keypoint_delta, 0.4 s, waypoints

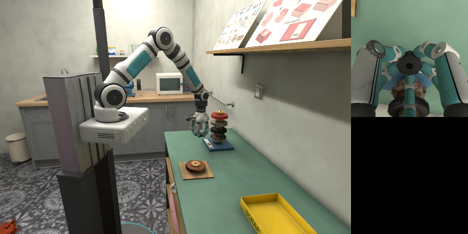R 156 472 1136, 0 100 0, 40 0 92, 34, tips 0 -25 146, 23 -8 146, 14 20 146, -15 21 146, -23 -7 146. Base. Camera 1413, 0 30 95, 100 0 0

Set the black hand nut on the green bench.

R517575442491499524508499476t500522487i472513481m484474481r515472480l529510481 B500500500
